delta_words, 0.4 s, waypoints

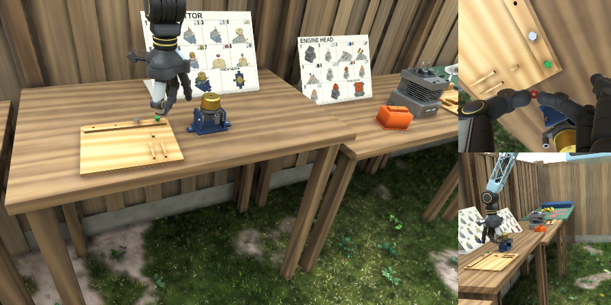R -138 422 788, 0 100 1, 21 -1 98, 8, tips 0 -18 158, 30 101 174, 0 14 160, -30 103 172. Camera 503, 5 58 82, 100 -9 0

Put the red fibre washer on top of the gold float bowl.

R right 36 up 64 away 15 cw 1 close 8t500503498i500500500m500496498r500497501
